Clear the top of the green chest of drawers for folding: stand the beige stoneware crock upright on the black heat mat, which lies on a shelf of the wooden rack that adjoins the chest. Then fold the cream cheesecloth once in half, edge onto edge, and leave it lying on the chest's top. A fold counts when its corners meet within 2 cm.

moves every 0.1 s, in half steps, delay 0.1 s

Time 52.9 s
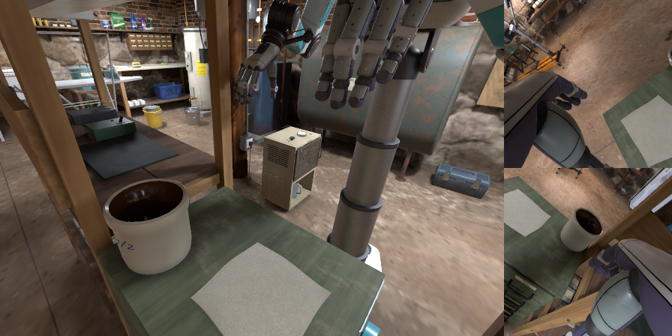C528 R508534419500600500432500427093t515490622i521603619m504605623r487605619l472601598e554500513 L529512322500600500568500574093t515510622i521397619m504395623r487394619l472399598e616506347

hold
R500504500 L500504500
R500514500e503516499 L500514500e497518509
R502526501e505534498 L502528501e493536514
R502540501e505544498 L501540503e493548514
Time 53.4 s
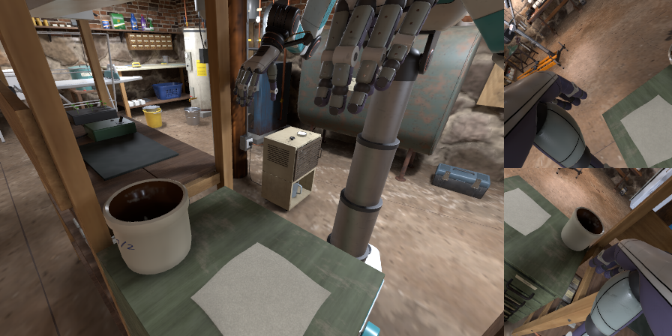C528 R508537419500600500432500427093t515490622i521603619m504605623r487605619l472601598e555501513 L529514322500600500568500574093t515510622i521397619m504395623r487394619l472399598e616507348

R500548500e507546498 L500548500e497550514
R500552500e507544498 L500550500e499550515
R500546500e505542498 L500544500e499546510
R500540500e503542499 L500540500e497544508
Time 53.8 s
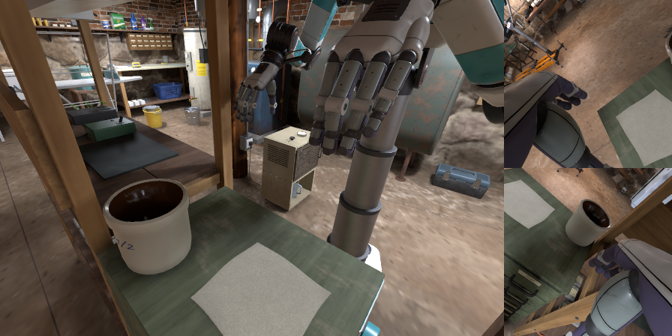C528 R508546419500600500432500427093t515490622i521603619m504605623r487605619l472601598e556510512 L529523322500600500568500574093t515510622i521397619m504395623r487394619l472399598e615518351

R500536500e503542499 L502540501e497544508
R500538500e503542499 L502540501e497544508
R500538500e503542499 L500536500e496542505
R502538501e503542499 L500538500e495542507
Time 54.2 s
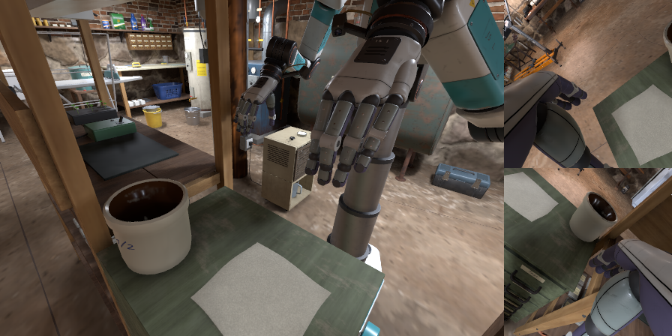C528 R508555419500600500432500427093t515490622i521603619m504605623r487605619l472601598e557520512 L529533322500600501568500574093t515510622i521397619m504395623r487394619l472399598e615527353

R502540501e503542499 L500540500e495544509
R499542502e503542499 L500542500e495546509
R499538502e501542498 L500536500e493544508
R500528500e498542499 L502526501e489542507
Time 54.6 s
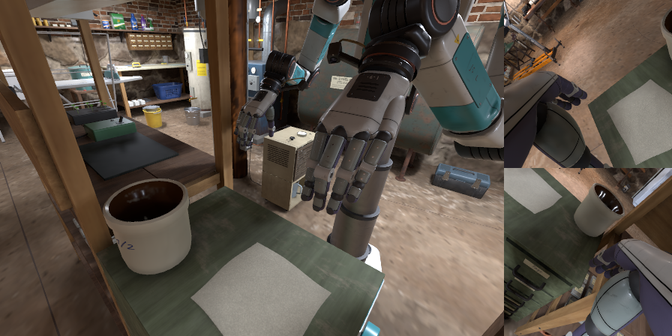C528 R508565419500600500432500427093t515490622i521603619m504605623r487605619l472601598e557529512 L529543322500600501568500574093t515510622i521397619m504395623r487394619l472399598e614537355

R500514500e499528497 L502514501e489528507
Re499510497
L500498500
R503500499
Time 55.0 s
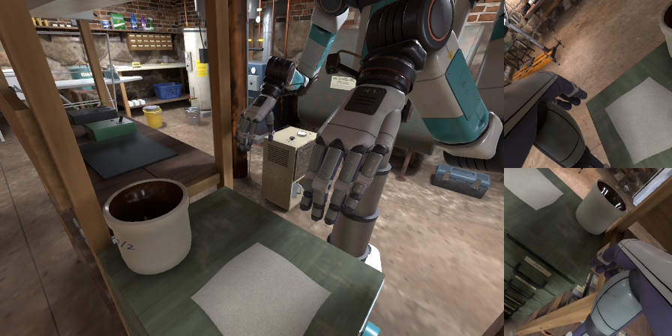C528 R508568419500600500432500427093t515490622i521603619m504605623r487605619l472601598e557535511 L529545322500600500568500574093t515510622i521397619m504395623r487394619l472399598e612543356

hold
hold
R498502487497498501500t500504500i500497501m500496500r500496500l500498501
R498508465494492504500t500507500i500494502m500493500r500493500l500495503
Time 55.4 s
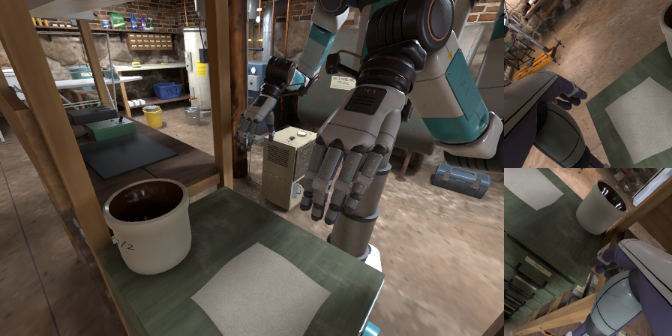C528 R508568419500600500432500427093t515490622i521603619m504605623r487605619l472601598e557535511 L529545322500600500568500574093t515510622i521397619m504395623r487394619l472399598e612543356

R491516442491488507500t500510500i500491503m500490500r500490500l500493504 L500500500
R480524421487486512500t500510500i500490503m500489500r500490500l500493503
R459520413488490517500t500511500i500489502m500489500r500490500l501493503
R437508416489498519500t500511500i500489501m500489500r500489500l501493503
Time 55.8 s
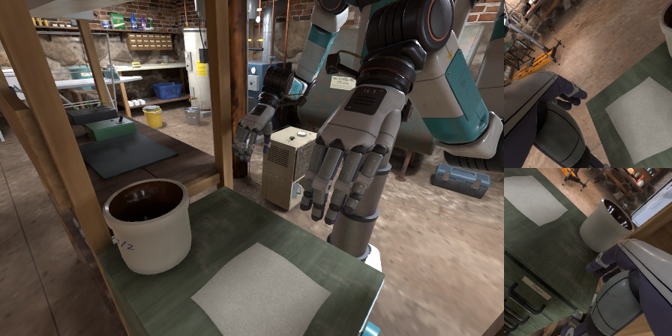C528 R505572404493599492439490421076t515502622i521593622m504593623r488593620l472593603e554539504 L529545322500600500568500574093t515510622i521397619m504395623r487394619l472399598e612543356

R423488419491506520500t500506500i500497501m500498500r500495500
R421470423491512518500t501520498i499490501m500495500r500495500l500495502
R429456419496514511500t500497500i500498500m500498500r500499500l499500500
R437448414498512506500t500496500m500497500r500498500l500498501
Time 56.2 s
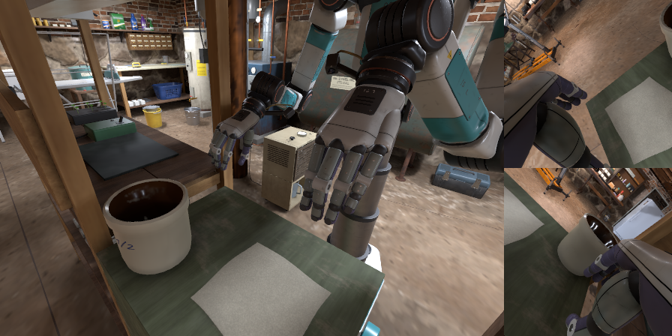C528 R488568386479597487437477426051t515517622i521582624m504585623r488585620l472586605e547547486 L529545322500600500568500574093t515510622i521397619m504395623r487394619l472399598e612543356

R442448412503508499500t500494500
R444456414507504492500t501512498i500497500m500495499
R445468421504498489500t502531493i499486500m500490498
R450486433498494489500t500498500i500501500m500499500
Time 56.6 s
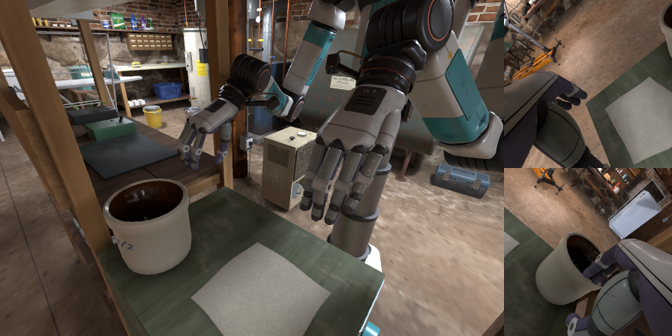C528 R475558367482598491433481428048t516518621i521581623m504581623r488584620l472585606e534548461 L529545322500600500568500574093t515510622i521397619m504395623r487394619l472399598e612543356

R459498449494492492500t499488502m500504501
R469502463494494494500
R482502479495496496500
R494500492
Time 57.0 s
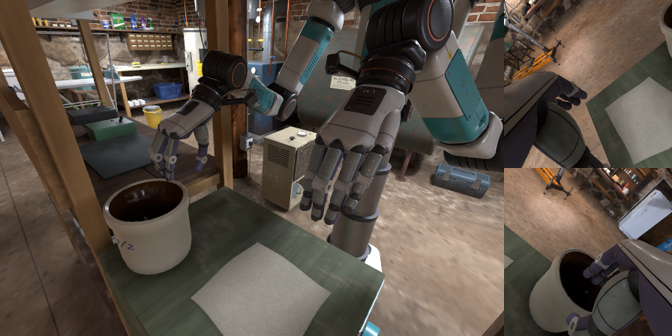C528 R467558356489599488436483425055t515513622i521583623m504583623r488584620l472585606e525544449 L529545322500600500568500574093t515510622i521397619m504395623r487394619l472399598e612543356

hold
hold
R500502500t500501500i500501500m500499500
R500516500t500504500i500497500m500496500r500497500l500497501
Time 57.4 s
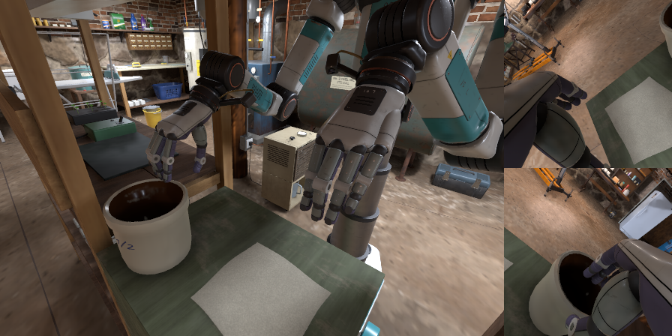C528 R467558356489599487436483425056t515512622i521583623m504583623r488584620l472585606e524544448 L529545322500600500568500574093t515510622i521397619m504395623r487394619l472399598e612543356

R499530502t500508500i500494500m500492500r500493500l500493502
R499538502t500510500i500491500m500490500r500490500l500491502
R497540501t500508500i500490500m500494500r500495500l500495501
R498538499i500496500m500496500r500495500l500495501
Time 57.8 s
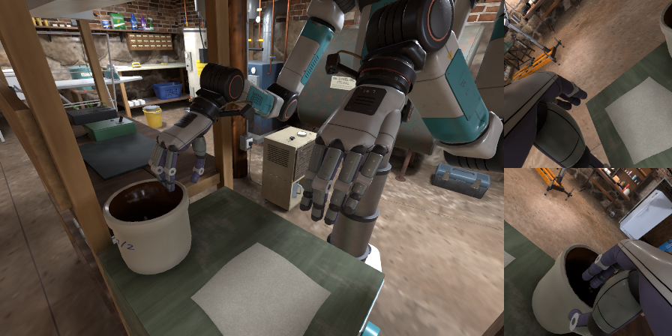C528 R467565356489599487436483425039t515521622i521576623m504574623r488576620l472577607e526544449 L529545322500600500568500574093t515510622i521397619m504395623r487394619l472399598e612543356

R500538500t500498500i500498500m500499500r500496500
R502538501t501506498i500492499m500495499
R501538503t500500499i500498500m500499500
R499538502t500506499i500497500m500498500
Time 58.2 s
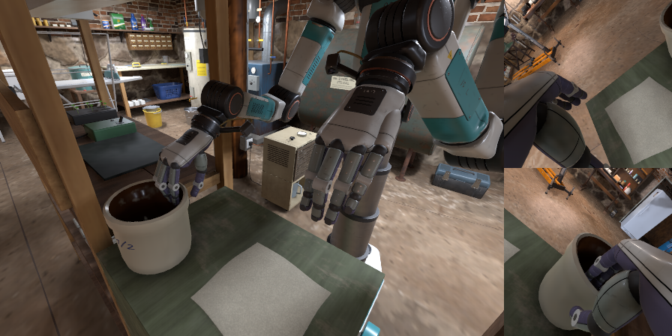C528 R467573356489599487436483425030t516525621i521569623m504570623r488571620l472574608e528546450 L529545322500600500568500574093t515510622i521397619m504395623r487394619l472399598e612543356

R500534500t499499501i500503500m500501500
R500520500m500501500
hold
Rt500499500
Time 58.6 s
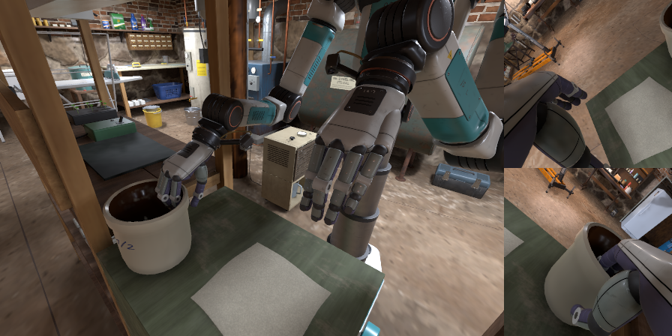C528 R466579356489599487436483425031t515525622i521571623m504571623r488571620l472574608e529546450 L529545322500600500568500574093t515510622i521397619m504395623r487394619l472399598e612543356

hold
Rt500502500m500498500r500497500l500502500
Rt500505500i500496500m500495500r500494500
Rm500495500r500494500
Rt500505500i500496500m500495500r500494500
Rt500504500i500499500m500495500r500494500
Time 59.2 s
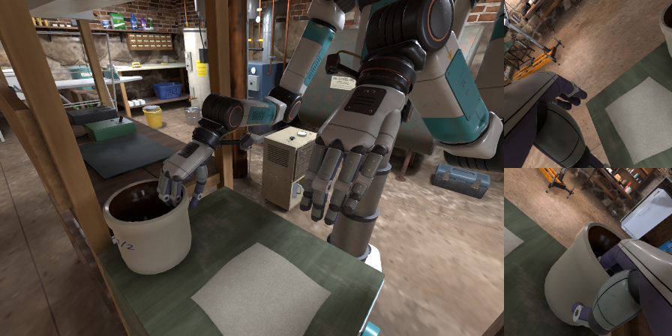C528 R466579356489599487436483425024t515529622i521569623m504566623r488565620l472576608e529546450 L529545322500600500568500574093t515510622i521397619m504395623r487394619l472399598e612543356

Rt500504500i500501500m500495500r500494500
Rt500504500m500495500
Rt500504500m500495500r500499499
Rt500504500m500495500
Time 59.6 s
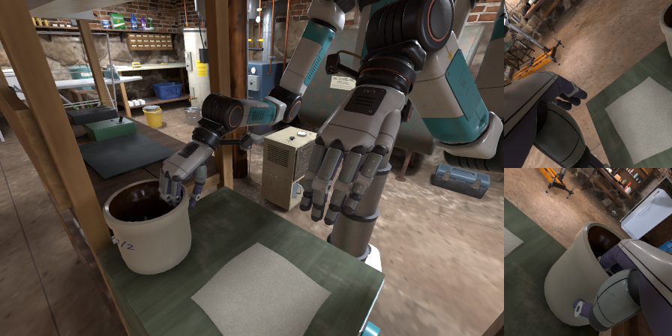C528 R466579356489599487436483425016t515534622i521569623m504561623r487562621l472576608e529546450 L529545322500600500568500574093t515510622i521397619m504395623r487394619l472399598e612543356

Rt500503500m500500499
Rt500503500m500501499
Rt500504500
hold
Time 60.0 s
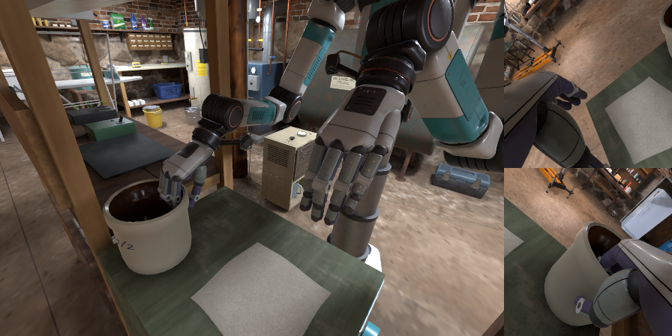C528 R466579356489599487436483425013t515538622i521569623m504561623r487562620l472576608e529546450 L529545322500600500568500574093t515510622i521397619m504395623r487394619l472399598e612543356

Rt500503500
Rt500503500
Rt500503500
Rt500505497i500496499m500498499l500499500
Rt503522488i499486497m500493497r500496499
Rt506535475i499478493m501488494r501493498l500497500
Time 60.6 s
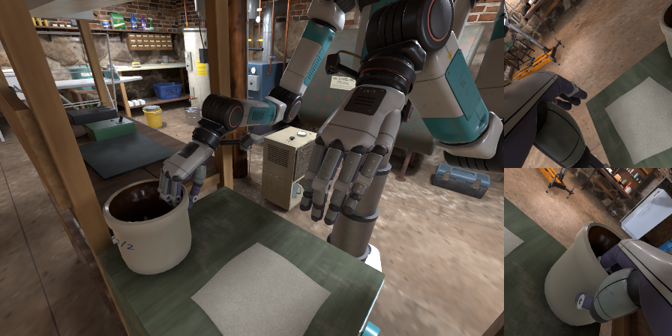C528 R466579356489599487436483425008t515542622i521569623m504561623r487562620l472575608e529546450 L529545322500600500568500574093t515510622i521397619m504395623r487394619l472399598e612543356

Rt507537472i499476492m501486494r501492497l500495500
Rt504530479i500481494m501489495
Rt503528482i500482495r500493498l500496500
Rt504532478i500480494m500488495l500496500
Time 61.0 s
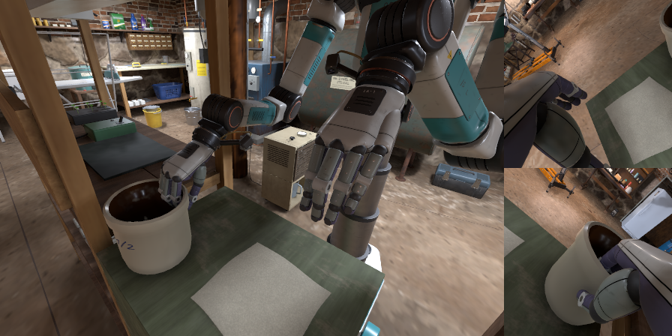C528 R466579356489599487436483425002t517545620i520566622m504559622r488562619l472570608e529546450 L529545322500600500568500574093t515510622i521397619m504395623r487394619l472399598e612543356

Rt505535474i500477492m500487494r501493497
Rr501492497l501497500
Ri500477492l501497500
Rr500493498
R502496501
R502494501
hold
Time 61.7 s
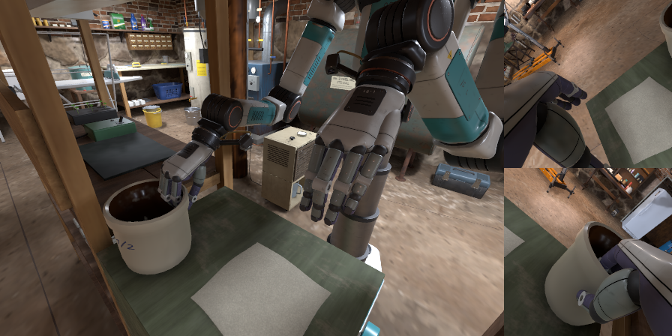C528 R466579356489599487436483425002t517545620i520565622m503559622r487561619l473567608e529546450 L529545322500600500568500574093t515510622i521397619m504395623r487394619l472399598e612543356

hold
hold
hold
R501476503495500509500t504535474r501492497l499499500
R506458506491500514500
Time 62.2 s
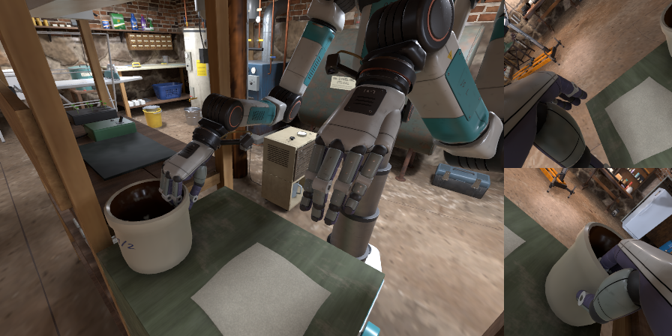C528 R467579356489599487436484425002t517545620i520565622m503558622r487561619l473567608e529546450 L529545322500600500568500574093t515510622i521397619m504395623r487394619l472399598e612543356

R525442524488496517500
R545434541487490519500
R565440561491484514500t500535475r501494498l501497500
R574458571495480509500
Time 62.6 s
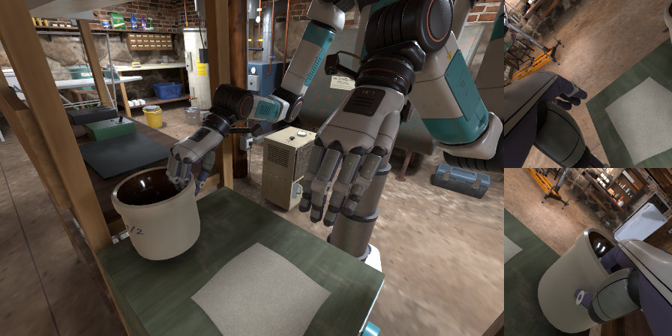C528 R471570361481596481441473424002t520544620i519565622m503557622r488559619l472567608e533548459 L529545321500600501568500574093t515510622i521397619m504395623r487394619l472399598e612543356

R579478577496476505500
R581488578497476503500
R581492578497476503500t498535475m502491495l500497500
R578496579497476503500
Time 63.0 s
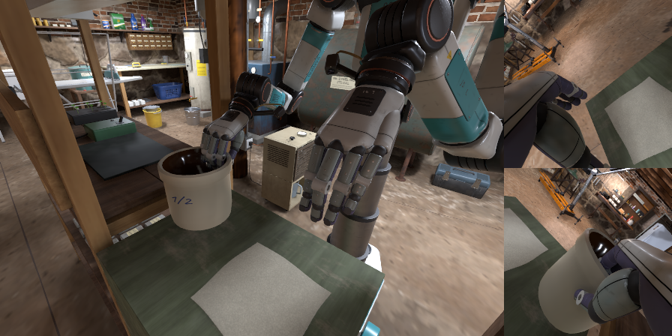C528 R488566377483596477454471416001t520544620i519565622m503557622r488559619l472565608e537546482 L529545322500600501568500574093t515510622i521397619m504395623r487394619l472399598e612543356

R576498580497476503500
R574500584497478503500t497535475l501496500
R572502585497480503500
R567502587497480503500t496535475l501495499
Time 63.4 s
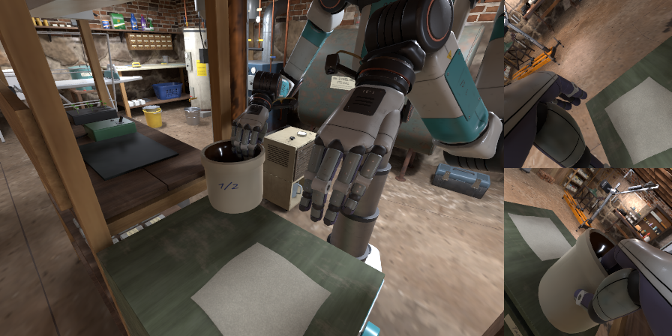C528 R502567392487596475468472410002t520544620i519565622m505557622r488558619l472565608e541535506 L529545322500600501568500574093t515510622i521397619m504395623r487394619l472399598e612543356

R561500590495482502500l501498500
R556498594495484502500
R547494600497488503500t495535476i501477492m500491496l501497500
R540490597497490503500
